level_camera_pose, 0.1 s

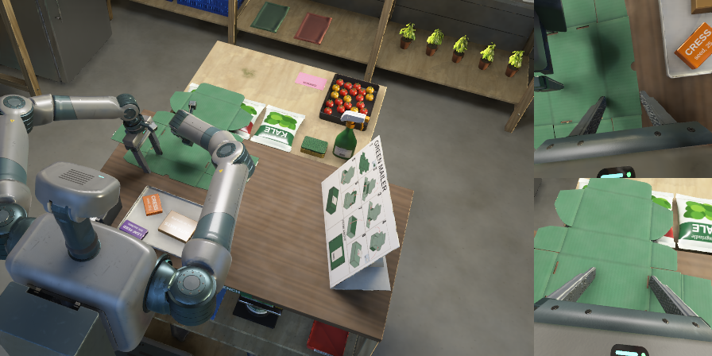R -144 1511 1363, 17 87 47, 94 0 -34, 125. L -308 1513 1267, 24 97 -4, -35 5 -93, 80. Base. Camera 1529, 5 78 62, 100 -7 0
R464878591517587547594500466125 L423878567524597496465505407080 B500500500

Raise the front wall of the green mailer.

R464884590516588544594500467126 L424879569
